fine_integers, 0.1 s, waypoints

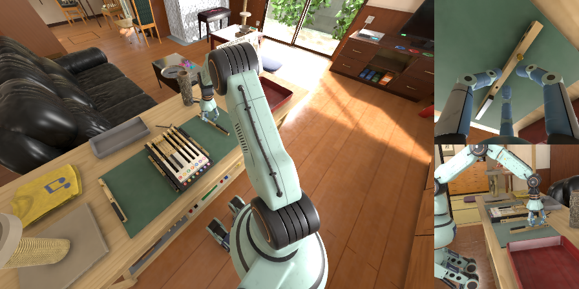R 516 -247 47, 1 0 -100, 9 -100 0, 31, tips 0 -18 147, 23 13 146, -23 13 147. Base. Camera 28 159 673, 41 -40 -82, -70 -71 0
51623,-24729,4704,-31342,-1420,-177,3137,0,-1752,14682,2335,1349,14647,-2302,1325,14696,0,0,0

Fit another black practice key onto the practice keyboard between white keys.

51749,-24619,3430,-31281,-1524,-230,3146,0,-1792,14668,2314,1363,14672,-2310,1372,14669,21,-62,3
